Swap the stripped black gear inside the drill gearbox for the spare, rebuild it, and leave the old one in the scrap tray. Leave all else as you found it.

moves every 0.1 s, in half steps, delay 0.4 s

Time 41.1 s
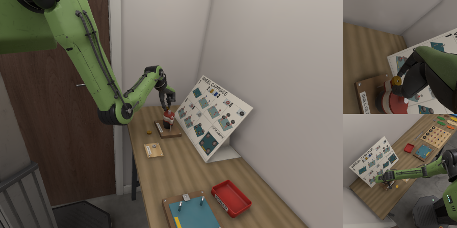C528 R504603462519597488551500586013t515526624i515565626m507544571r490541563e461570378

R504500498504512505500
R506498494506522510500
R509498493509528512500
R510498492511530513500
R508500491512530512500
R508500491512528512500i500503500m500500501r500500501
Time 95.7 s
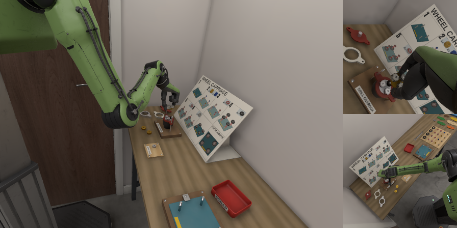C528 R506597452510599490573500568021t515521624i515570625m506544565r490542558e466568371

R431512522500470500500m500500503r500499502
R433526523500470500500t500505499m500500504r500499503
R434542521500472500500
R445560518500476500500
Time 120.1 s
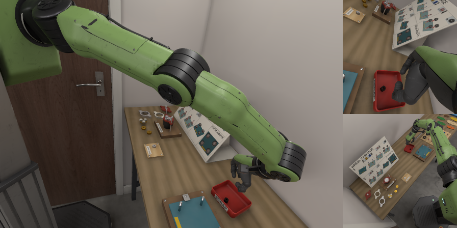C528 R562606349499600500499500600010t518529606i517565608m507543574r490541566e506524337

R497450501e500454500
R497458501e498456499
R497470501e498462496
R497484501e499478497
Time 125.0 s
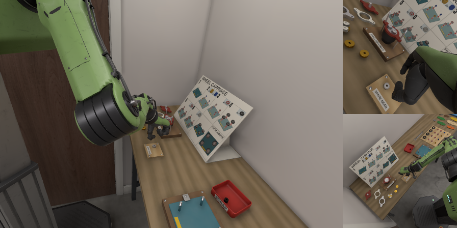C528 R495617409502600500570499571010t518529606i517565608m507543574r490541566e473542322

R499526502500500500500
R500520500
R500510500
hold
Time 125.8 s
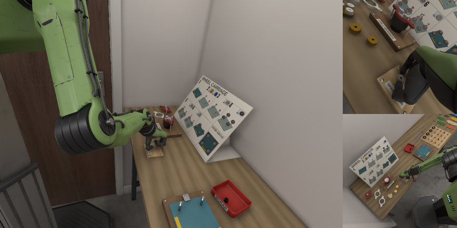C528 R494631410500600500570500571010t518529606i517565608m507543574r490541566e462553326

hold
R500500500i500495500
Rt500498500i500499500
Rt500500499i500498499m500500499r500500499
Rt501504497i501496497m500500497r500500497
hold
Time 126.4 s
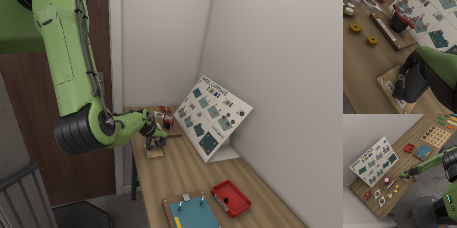C528 R494631410500600500570500571004t518533606i518561608m507543574r490541566e462553326

Rt500506498i501494498m500500497r500500497
Rt500505499m500500497r500500497
R500498500m500500497
R500490500m500500497r500500497
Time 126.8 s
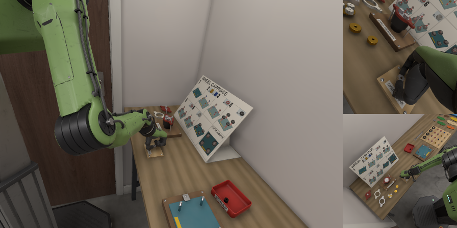C528 R494631410500600500570500571004t518533606i518559607m507543572r490541564e462553326

R500482500m500500497
R499476502m500500497r500501497
R499476502
R500474500m500501498r500501498
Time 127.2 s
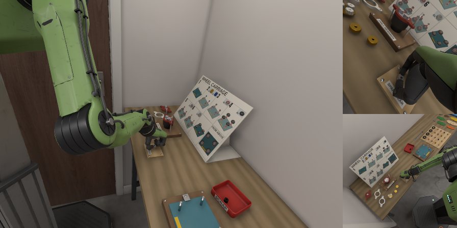C528 R494631410500600500570500571003t518533606i518559608m507543568r490541561e462553326

R498476499500500500500
hold
Rm500501499r500501499
R500500500
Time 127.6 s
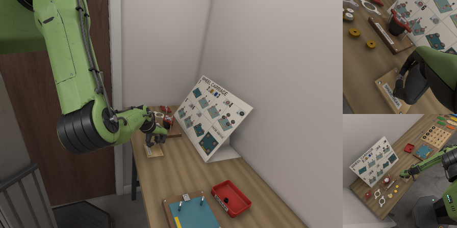C528 R494627410500600500570500571003t518533606i518559608m507543565r490542557e464551324

hold
R500496500
R500482500
R503464502501498498500
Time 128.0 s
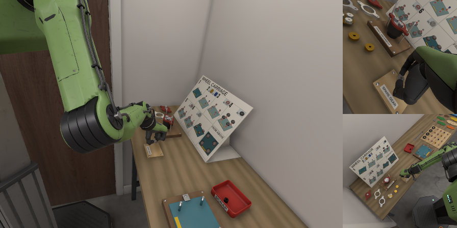C528 R494624410501600500570500571004t518533606i518559608m507545563r490543556e466549323

R510448503505488496500
R518442506508478495500
R522442511508470495500
R522448518505466496500
R519454523504464498500
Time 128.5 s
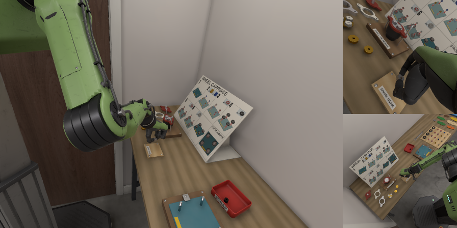C528 R494620410501600500570499571004t518533606i518559608m507545563r490543556e469546322

R519456527500466500500
R519458535499466502500
R519460542497466501500
R521460547497464501500
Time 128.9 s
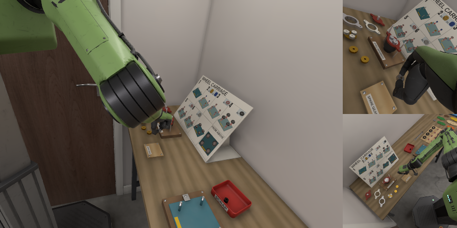C528 R498609412504600506555493583004t518533606i518559608m507545563r490543556e488528323

R519456553497464501500
R519452558497466501500
R516448563497466501500
R517442569497466501500
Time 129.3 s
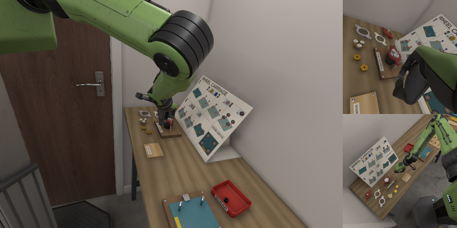C528 R502600419502600506533493594004t518533606i518559608m507545563r490543556e505507336

R519436570497466501500
R517430569497468501500
R515426565498470499500
R514426559498472499500
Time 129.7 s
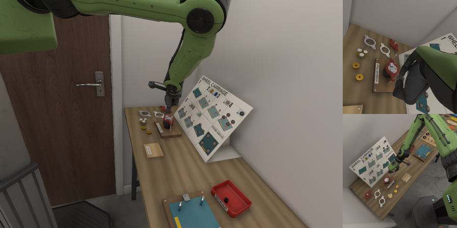C528 R506591430500600504509496600004t518533606i518559608m507545563r490543556e514489356

R510430553498476499500
R507446539498482499500
R505462526498490499500
R503480511
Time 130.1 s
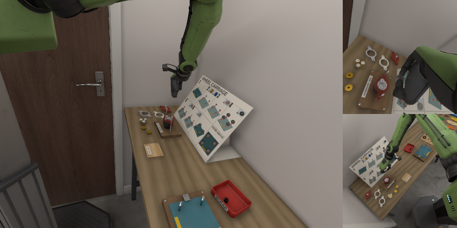C528 R510577444499600502485498599004t518533606i518559608m507545563r490543556e514473373

R501492503500498500500
hold
hold
R500500500
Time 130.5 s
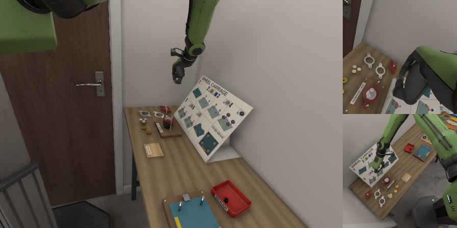C528 R511565453500600500472500596004t518533606i518559608m507545563r490543556e511463382

hold
hold
hold
hold
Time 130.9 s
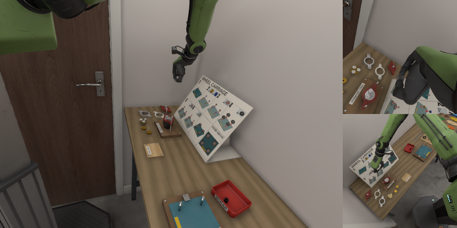C528 R511564453500600500471500596004t518533606i518559608m507545563r490543556e511463383

R498504499
R498512499e500512500
R500524500e500526500
R502538501e499538502
R502548501e501544503
R499558502e500548504
R499556502e500548504
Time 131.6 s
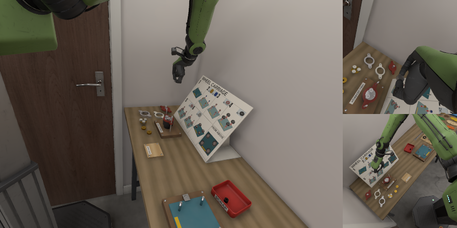C528 R511566453500600500471500596004t518533606i518559608m507545563r490543556e511464383

R499554502e501548503
R500548504e500546500
R500550504e499546502
R500552504e499546502
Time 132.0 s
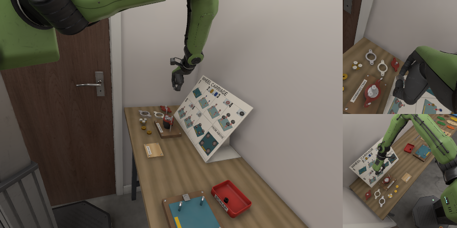C528 R511576453501600500472501596004t518533606i518559608m507545563r490543556e511473383

R501550503e500548500
R501548503e500546500
R500548504t499505498i501494496e500546500
R498552503e499546502
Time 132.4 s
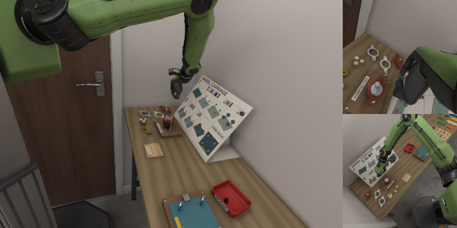C528 R511586453501600500472501596004t518533606i518559608m507545563r490543556e511483383

R498550503e500548500
R501544503e500546500
R501532503e499540497
R501518503e499524497
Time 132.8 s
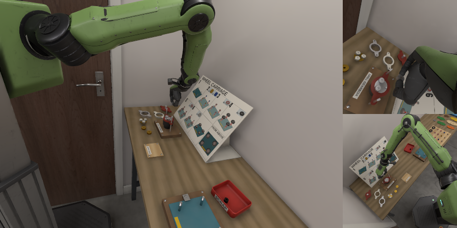C528 R511596453501600500472501596004t517533606i518559608m507545563r490543556e511493383

hold
hold
hold
hold
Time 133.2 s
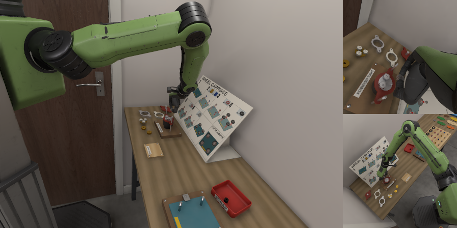C528 R511604453500600500471500596004t517534606i518559607m507545563r490543556e511502383

hold
R501502498
R499504497
R499502497
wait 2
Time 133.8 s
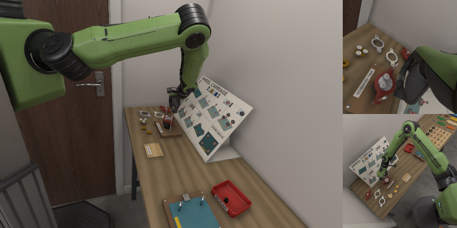C528 R511604453500600500471500596004t517534606i518559607m507545563r490543556e511503383

R500500500
hold
R500502500
R500504500
R500504500
R500506500
R500506500t501505498
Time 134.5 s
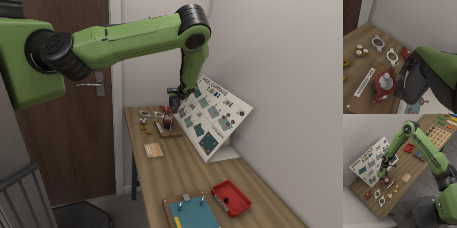C528 R512605453500600500471500596004t517534606i518559607m507545563r490543556e511503382

R500508500
R499508502
R499508502
R500508500
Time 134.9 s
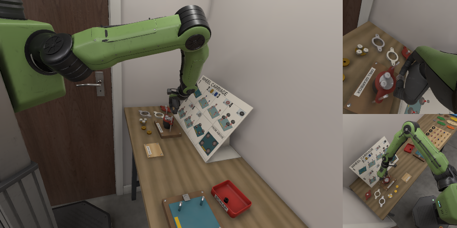C528 R512606453500600500471500596004t517534606i518559607m507545563r490543556e511504382

R498510499
R498512499
R500510500
R500510500
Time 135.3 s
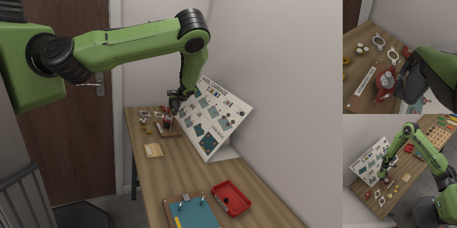C528 R512607453500600500471500596004t517533606i518559607m507545563r490543556e511506382

R500510500
R499510502
R500510500
R500510500e500510500
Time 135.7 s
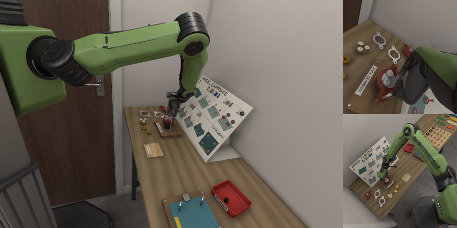C528 R512609453500600500471500596004t517533606i518559607m507545563r490543556e511508382

R500510500e500510500
R499510502e500512500
R499508502e499508502
R498508499e500508500
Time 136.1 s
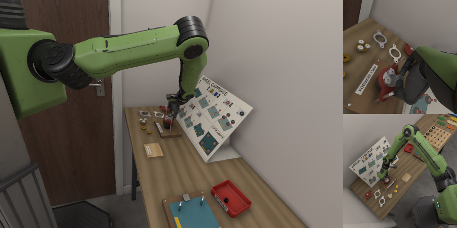C528 R512612453500600500471500596004t517533606i518559607m507545563r490543556e511510382

R498506499e500506500
R500506500e500506500
R500506500
R500504500
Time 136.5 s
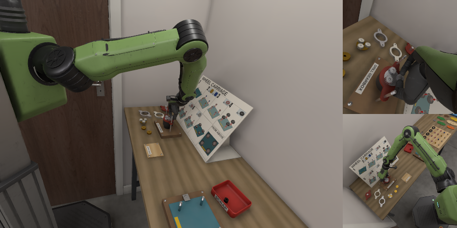C528 R512614453500600500471500596004t517533606i518559607m507545563r490543556e511512382

R500504500
hold
hold
hold
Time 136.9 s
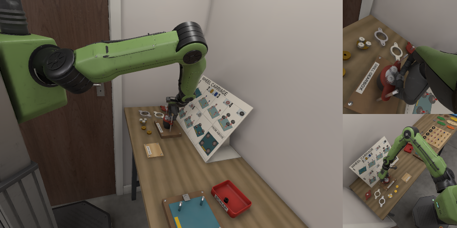C528 R512615453500600500471500596004t517534606i518559607m507545563r490543556e511513382

Rt501503499i501496498
Rt500501500i500499500
Rt500499500i500501500
Rt500497500i500503499
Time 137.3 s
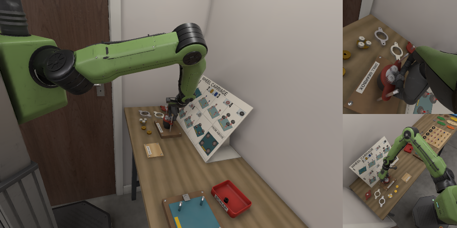C528 R512616453500600500471500596004t517534606i518559607m507545563r490543556e511514382

Rt500496500i500504499
Rt499496500
Ri499503501m500499504r500499503
Rt500499500m500498507r500498506
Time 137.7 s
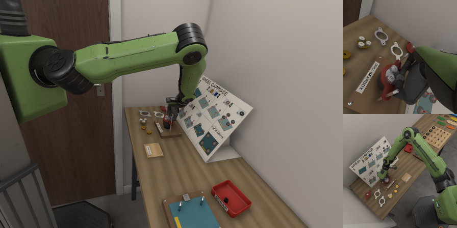C528 R512615453500600500471500596005t518533606i518560608m507545563r490543556e511514382

Rm500498507r500497507
Rm500500506r500499506
hold
hold
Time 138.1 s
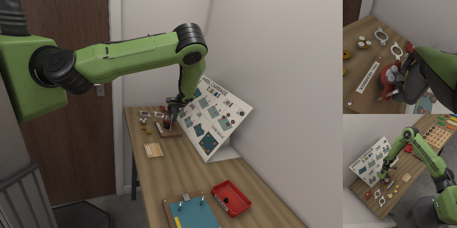C528 R512615453500600500471500596011t517528606i518564607m507545564r490543556e511514382

R498498499r500500501
R498492499
R500482500m500500501e500482500
R500470500r500500501e500472500
